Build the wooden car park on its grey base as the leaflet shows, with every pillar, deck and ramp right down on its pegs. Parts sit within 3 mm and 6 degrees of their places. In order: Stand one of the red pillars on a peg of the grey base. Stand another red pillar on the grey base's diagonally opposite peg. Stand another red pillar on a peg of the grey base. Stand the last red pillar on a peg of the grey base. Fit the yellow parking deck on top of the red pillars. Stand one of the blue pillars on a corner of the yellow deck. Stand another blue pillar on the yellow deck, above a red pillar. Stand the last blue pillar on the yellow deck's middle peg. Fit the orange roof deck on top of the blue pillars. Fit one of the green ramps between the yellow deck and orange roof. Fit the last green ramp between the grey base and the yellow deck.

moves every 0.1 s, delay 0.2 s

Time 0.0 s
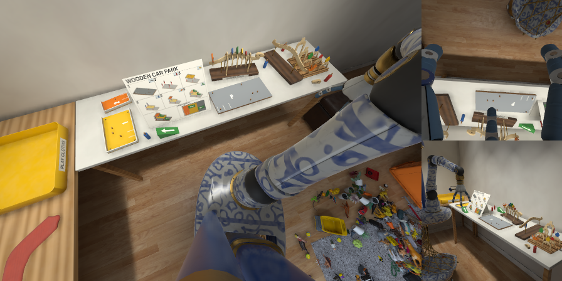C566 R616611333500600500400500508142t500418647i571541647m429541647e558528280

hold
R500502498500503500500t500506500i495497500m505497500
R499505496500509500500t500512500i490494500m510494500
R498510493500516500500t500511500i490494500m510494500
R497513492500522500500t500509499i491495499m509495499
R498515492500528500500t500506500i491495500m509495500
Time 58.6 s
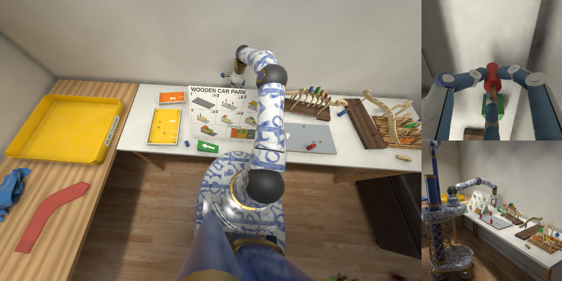C566 R538675420500600500557500582017t500485645i515509645m485509646e547586345

R536465479t500524485i470482477m531482475
R542476475t500527483i468481474m534481472
R546487473500499500500t500526483
R548493473
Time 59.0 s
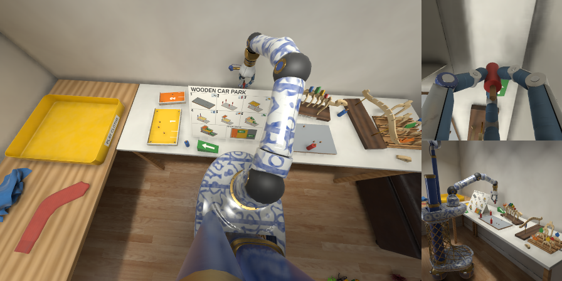C566 R549659414500600501556499583017t500485645i515509645m485509646e554572338

R548496472499499500500
R549497472499499500500
R549497472499498500500
R549496472
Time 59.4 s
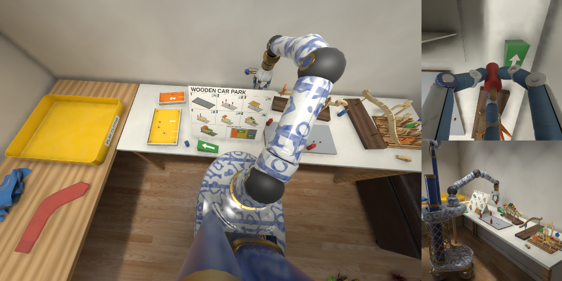C566 R569656402500600501555499584017t500485645i515509645m486509646e565562328

R549497472e525493478
R548497473500499500500
R548497473
R548497472500499500500
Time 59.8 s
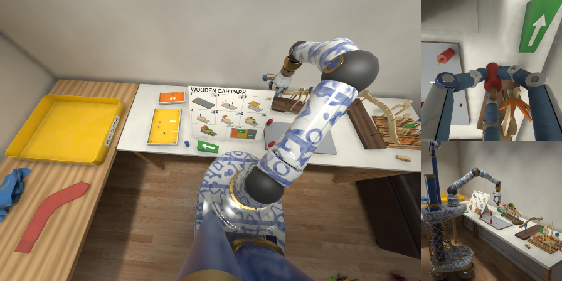C566 R589655390500600500553500585017t500485645i515509645m486509646e575558319

R549497472
R549497472500499500500
R549497472
R549498472499499500500
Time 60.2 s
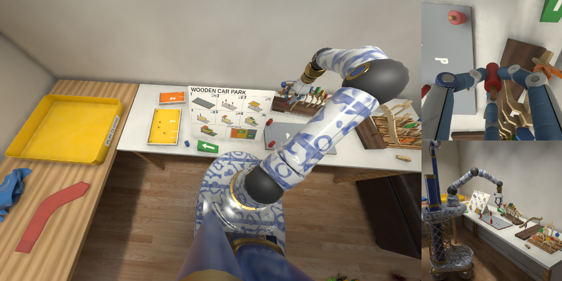C566 R609654378500600501552500585017t500485645i515509645m486509646e583556310

R548503473499499499500e520510484
R546509474500499499500
R540520477
R531529482500499500500
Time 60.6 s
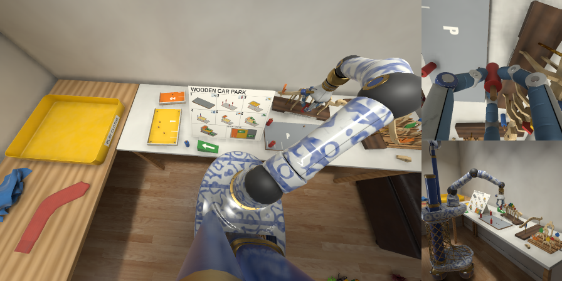C566 R629654366500600500551500586017t500485645i515509645m486509646e591558303

R520533489
R511531493
R504525497
R501518499
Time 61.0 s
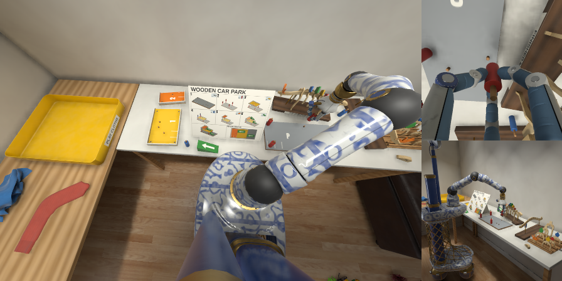C566 R641666360499600500550500587017t500485645i515509645m486509646e599566300

R501510500
R500503500
hold
hold
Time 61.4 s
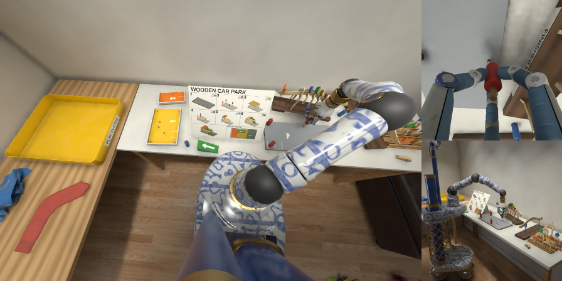C566 R642673359500600500550500587017t500485645i515509645m486509646e601570302

R500500499t500525485i468480473m533480472
R500501498500500499500
R500502496
R499503496501500498500
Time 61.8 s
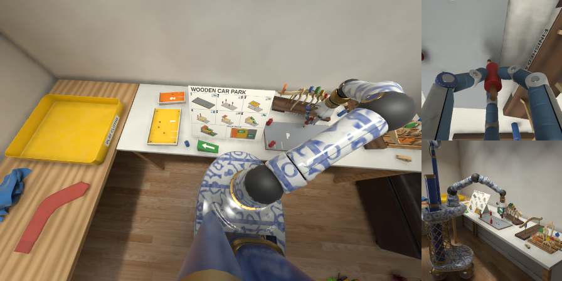C566 R642673359500600500550500587017t500485645i515509645m486509646e601570302

R499504496
R499504497501500499500
R500505498
R500506499
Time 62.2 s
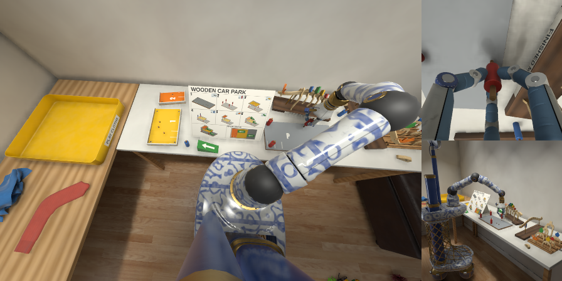C566 R642674357502600501550498587017t500485645i515509645m486509645e601569301

R500506500
R500506500
R500506500
R500506500
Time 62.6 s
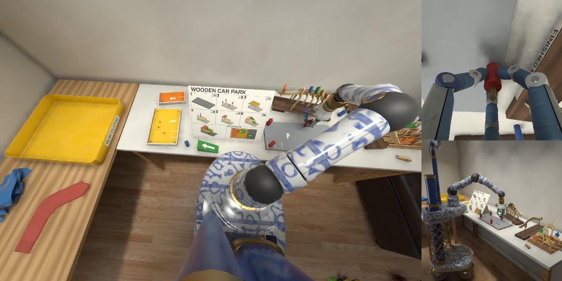C566 R642677357502600501550498587017t500485645i515509645m486509645e601570301

R500505500
R500505500
R500506500
R500506500
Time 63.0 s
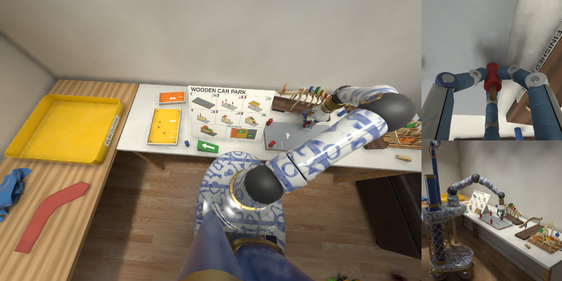C566 R642679357502600501550498587017t500485645i515509645m486509645e601571301

R500505499
R500504499
hold
R500500500
hold
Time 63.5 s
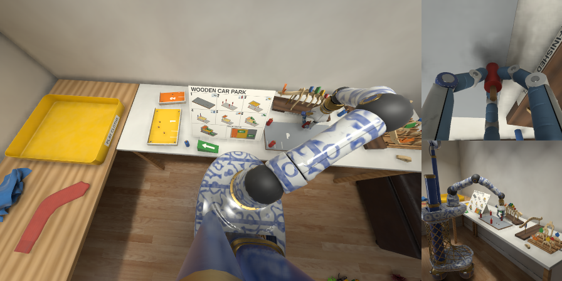C566 R642681357503600501550498587017t500485645i515509645m486509645e602572302

hold
hold
hold
hold
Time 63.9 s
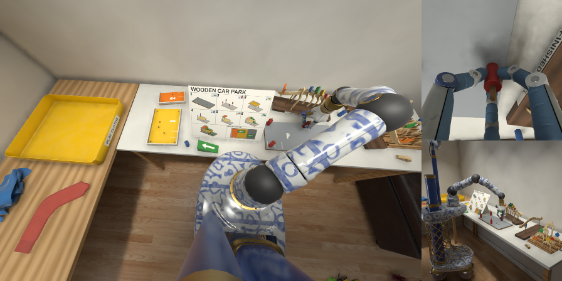C566 R642680357502600501550498587017t500485645i515509645m486509645e602572302

Rt500516491i479487486m522487485
Rt500503499i496498498m504497498
Rt500499500i501500500m499500500
Rt500499500i501500500m499501500
R500501499t500498500i501500500m499501500
Rt500498500i501501500m499501500
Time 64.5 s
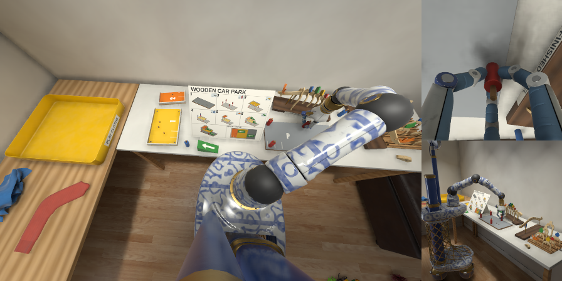C566 R642680357502600501550498587020t500484646i517510646m484509646e602572302

Rt500492500i505503500m494503500
Ri507504500m494503500
Rt500494501
Rt500497501i502501501
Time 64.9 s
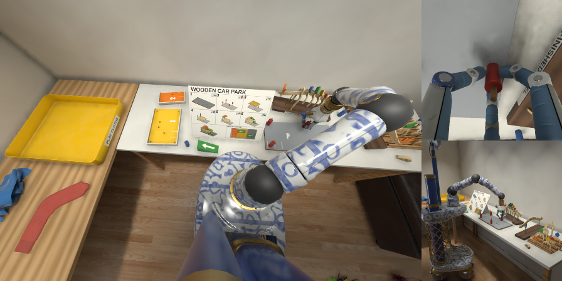C566 R642681357502600501550498587026t500480646i519511646m482511646e602572302

R500496500
R500488500t500499500
R500479500
R500472500
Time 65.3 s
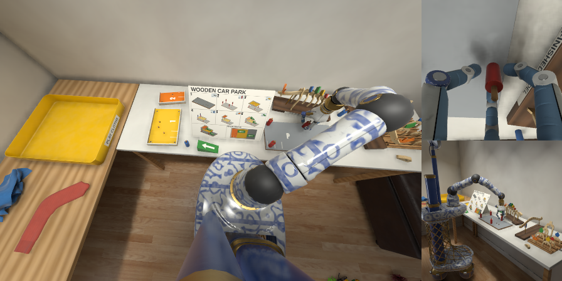C566 R642680357502600501550498587037t500474647i524514647m477513646e602572302

R500471500
R500475500
R500483501
R500492501
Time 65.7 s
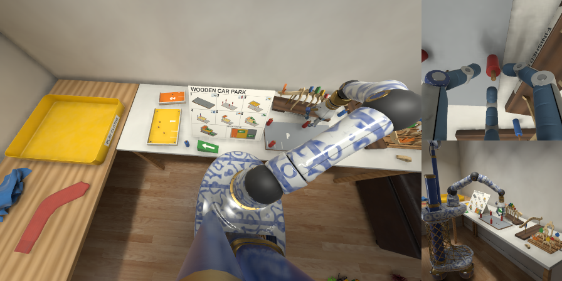C566 R642670357503600501550498587037t500473646i523513647m477513646e599566300

hold
R500500500
hold
R497498498t500504501i496498500m503498501
R491494494499498499500t500504501
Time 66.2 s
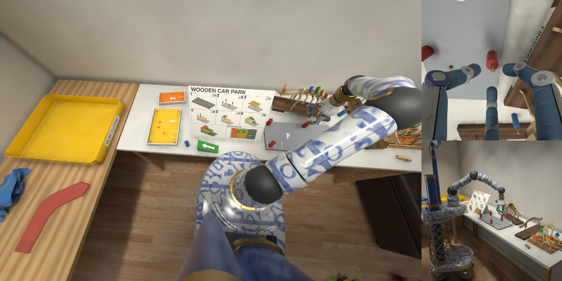C566 R642666357502600501550498587037t500473646i523513647m477513646e598564299

R483491489499497498500t500503499i496498498m503498499
R473492482499495498500t500502500i499499500m502499500
R463495475498492497500t500501500
R456497470497489496500
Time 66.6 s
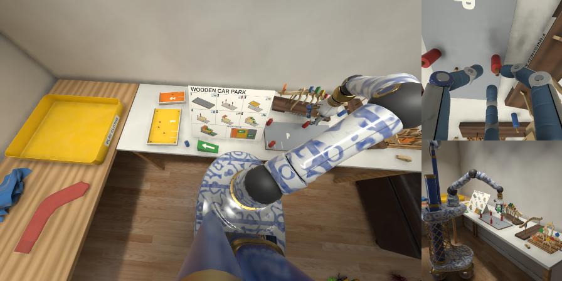C566 R637663354504600501547498588030t500477646i519511646m480512646e596559298

R452499468496488495500e471468487
R451500467496487495500
R449501469495486495500
R447501473494485495500
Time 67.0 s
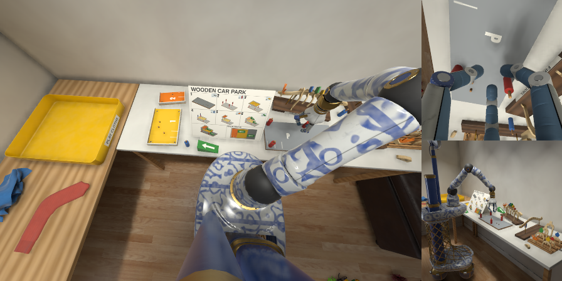C566 R619663342511599498533498595029t500478647i520511647m481511647e585546292

R446501477493485495500
R444501482493485495500
R443502487493485496500
R442502493493486496500
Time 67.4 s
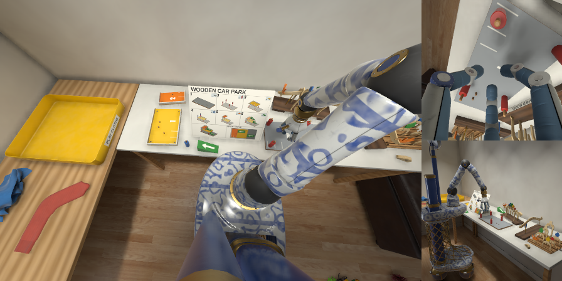C566 R597663331520598494512504599029t500478647i520511647m481511647e570536291

R442502498493487496500e478498513
R444501502494488496500
R450502504494491497500
R457502504495493499500
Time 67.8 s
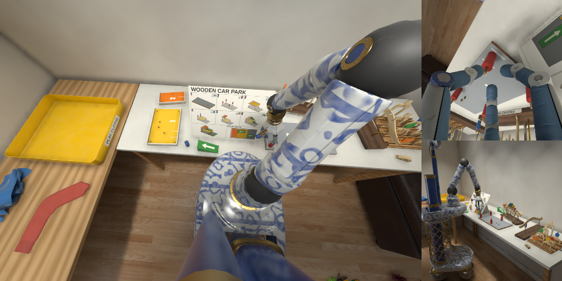C566 R573664329529595490492513599029t500478647i520511647m481511647e557533296

R465501504497495500500
R475500502498497500500
R483500502499498500500
R492501501
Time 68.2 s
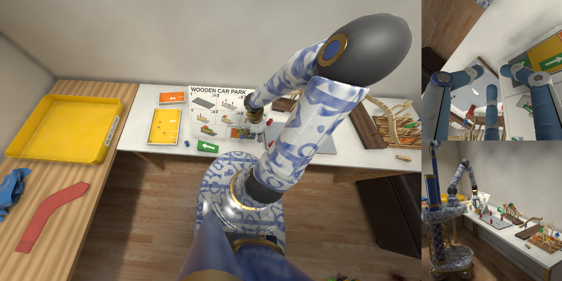C566 R556664330533594488483519597029t500478647i520511647m481511647e550534302

hold
R500500500
hold
B500502503
B502510513
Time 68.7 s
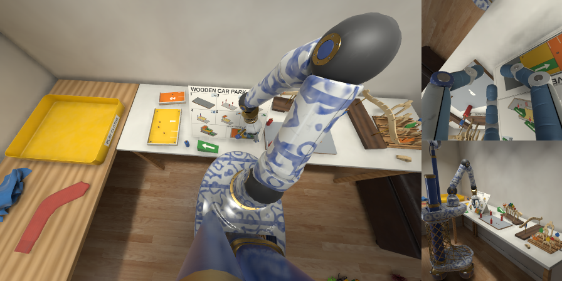C566 R553664331533594487482519596029t500478647i520511647m481511647e549535303

B504523530
B506536547
B506546560
B507551567
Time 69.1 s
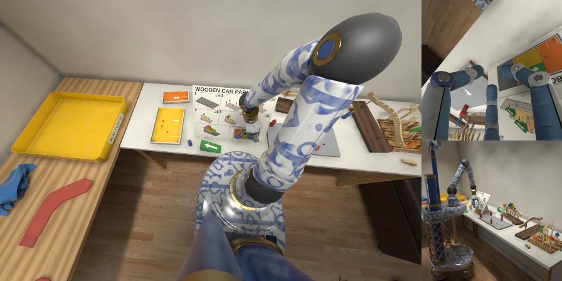C566 R553664331532594487482519597029t500478647i520511647m481511647e548535303

B507552568
B507549564
B506542555
B504531541
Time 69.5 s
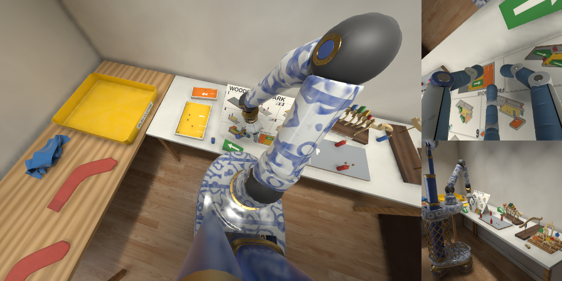C566 R553664331533594487482519596029t500478647i520511647m481511647e549535303

B502517522
hold
hold
hold
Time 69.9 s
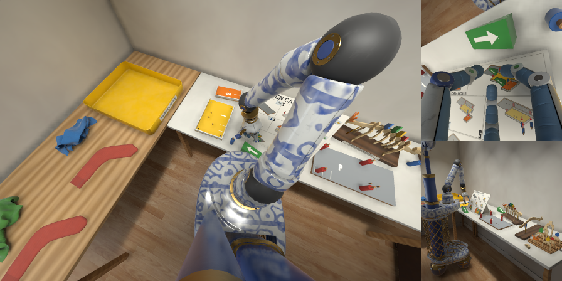C566 R553664331533594487482519596029t500478647i520511647m481511647e550535303

hold
hold
hold
R494496504
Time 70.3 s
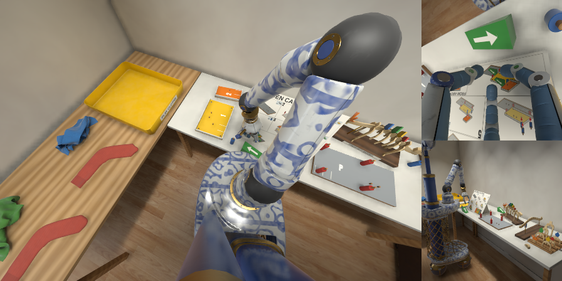C566 R553664331533594487482519596029t500478647i520511647m481511647e549535303

R487493509
R478494516
R471498522
R464502527
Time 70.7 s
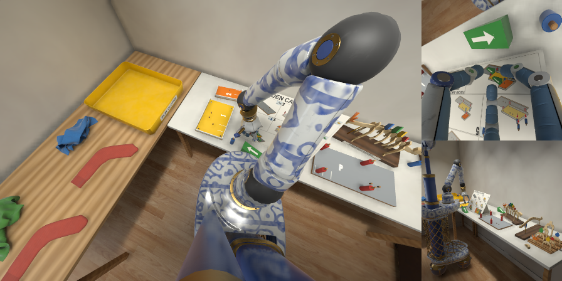C566 R550663332533594487482519597029t500478647i520511647m481511647e548534303

R459505530
R457506531
R457507531
R457507531e485524529
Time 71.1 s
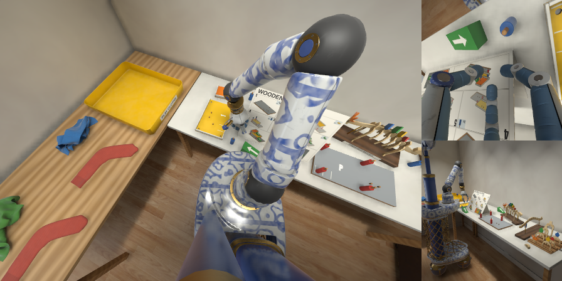C566 R536663343533594487482520596029t500478647i520511647m481511647e544539312

R457507531
R458507531
R457507531
R457507532
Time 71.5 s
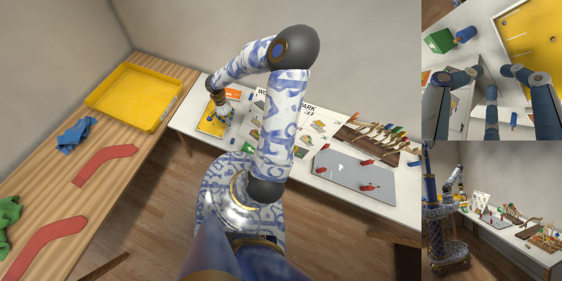C566 R518666356533593487482520596029t500478647i520511647m481511647e537549325

R458507532
R460508530
R464509526
R469509522e479530513
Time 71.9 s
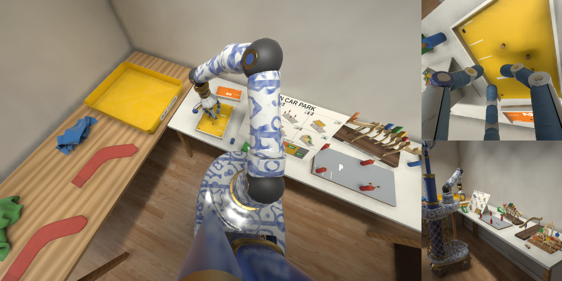C566 R500669370533593487482520596029t500478647i520511647m481511647e527561334

R475509519
R483510514
R490510508
R496506504
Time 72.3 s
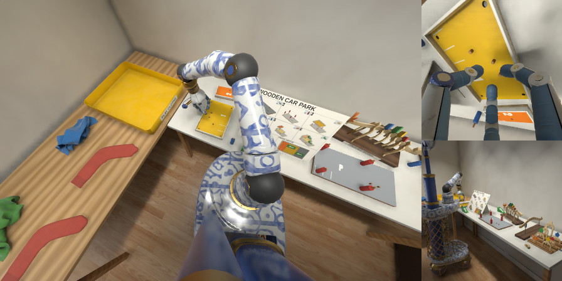C566 R487673379533594487483520596029t500478647i520511647m481511647e517574339

hold
R500500500500500500500
hold
hold
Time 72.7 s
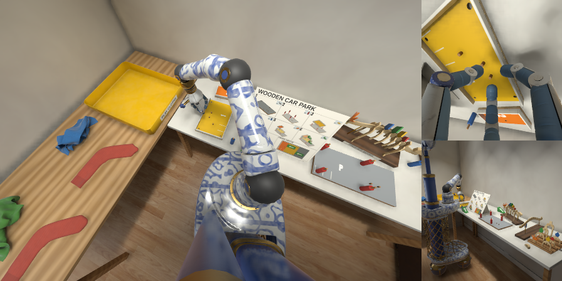C566 R484675382533594487482519597029t500478647i520511647m481511647e515578340

R500505501
R500512502
R500519502
R501521502
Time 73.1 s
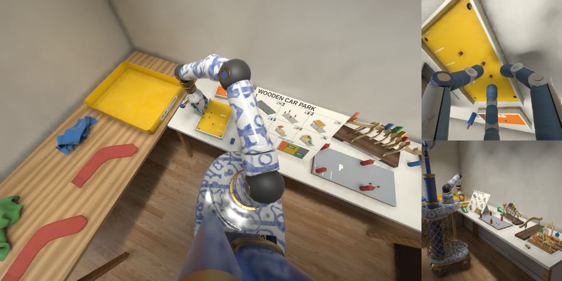C566 R484676382533594487482519596029t500478647i520511647m481511647e514578340

R501520502
R501516501
R500512500500499500500
R500509500
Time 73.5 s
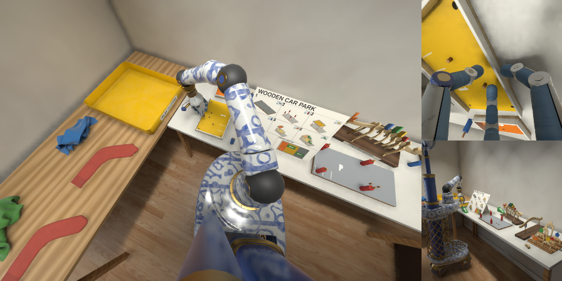C566 R484684383533594487482520596029t500478647i520511647m481511647e513584342

hold
R500502500
hold
hold
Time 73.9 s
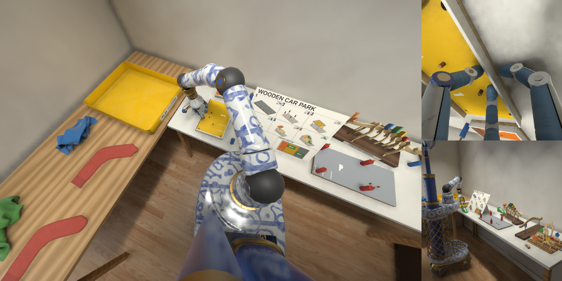C566 R484688383533594487482520596029t500478647i519511646m481511647e512587342

Rt500504500i498499501m503498500
Rt500506500i496498501m505497500
Rt500506500
Rt500506500i495497500m505497500
Rt500506499i494497499m506497499
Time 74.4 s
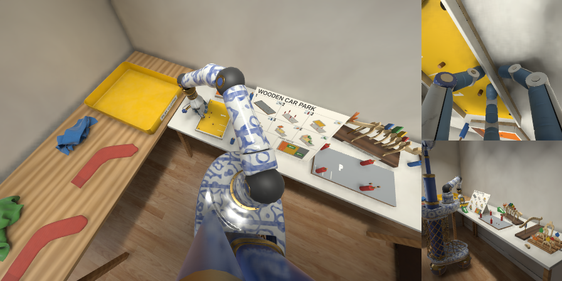C566 R484688383533594487482520596022t500482647i517509647m483510647e512587342

Rt500506499i494497499m506497499
Rt500505500i495497500m506497500
Rt500499500i499500500m505498500
Rt500499500m506498500
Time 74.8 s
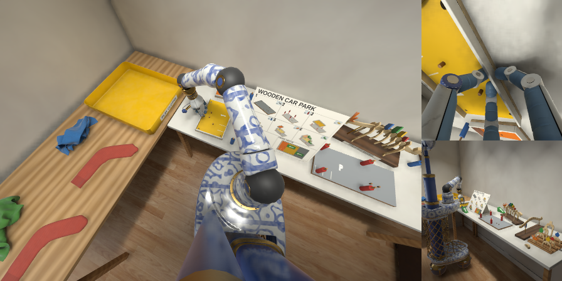C566 R485688383533594487482520596011t500488647i512507647m487507647e512587342

Ri500500499m507497499
Rm507497499
Rm508497499
Rt500511494i485491491m516493490
Rt500522487i472484480m528486478
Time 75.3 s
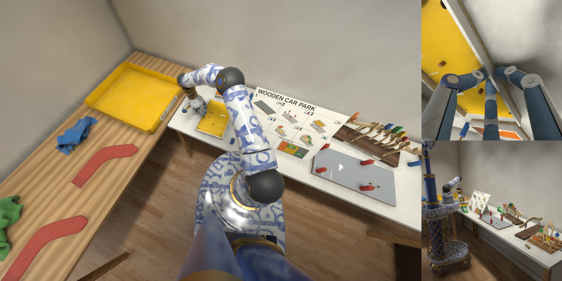C566 R485688383533594488482519596009t500487647i512507647m490504648e512586342

R499501499t500528480i464479468m534483466
R500496499m532485469
R500491500t500524483i468481472m530487473
R500484500t500519488i473484479m525489479
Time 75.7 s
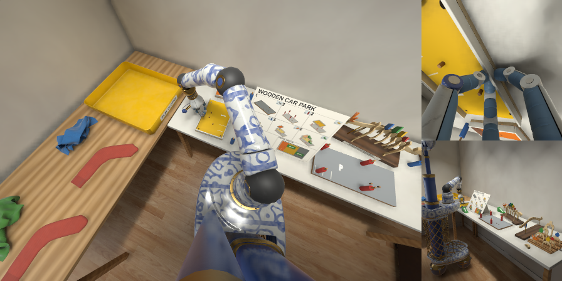C566 R484688383533594487481520596001t500491645i510506646m494500645e512586342

R500481500t500521486i470482475m528487475
R500480500t500524483i468480471m531485471
R500483500t500525482i466479469m532485469
R500486500
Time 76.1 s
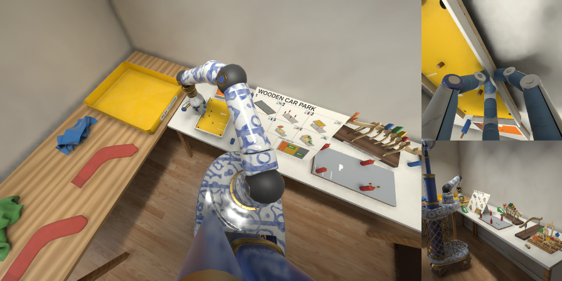C566 R484683383532594488481519596001t500492645i510506646m494500645e513583341

R500490500
R500494500
hold
hold
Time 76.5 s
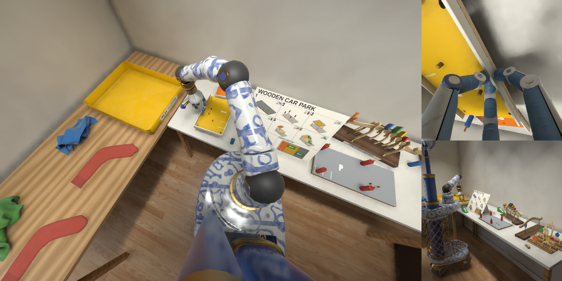C566 R484678383532594487481519596001t500492644i510506646m494500645e514579340

R501490499500503499500
R501480497501506500500e507488497
R501470493501510500500
R501465490501514501500
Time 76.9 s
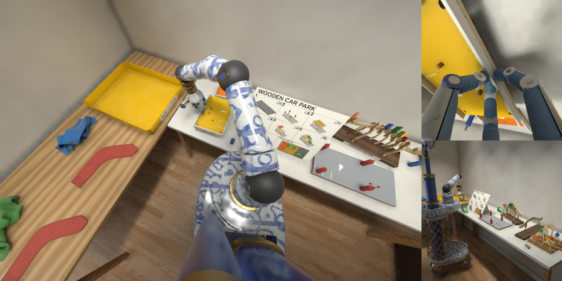C566 R484676383532594487483519597001t500492645i510506646m495500645e514578340

R501463489502517501500
R503463489502519501500
R505465488501519501500
R508468486501520501500
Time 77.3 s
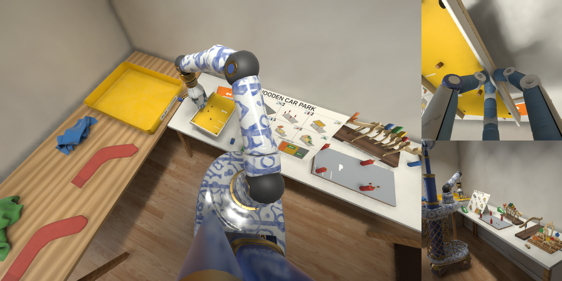C566 R485663379527595484501516599001t500492644i510506646m494500645e518568337

R511472485500520501500
R514475484500520500500
R517479484499520500500
R519482483499520500500e520480484
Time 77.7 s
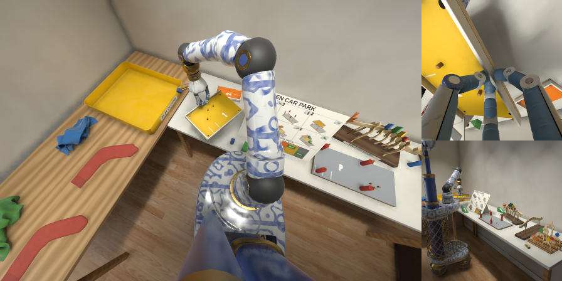C566 R487650374520596480528514595001t500492644i510506646m494500645e524557330

R522484482499519500500
R524486481498519500500
R526488481498520500500
R527490481498520499500
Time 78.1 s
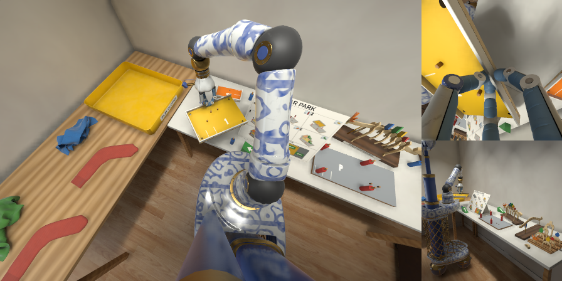C566 R495642366513596476553514583001t500492644i510506646m494500645e532548323

R528490480497519499500
R528491479497517499500
R528491481497515499500
R525492483497512499500
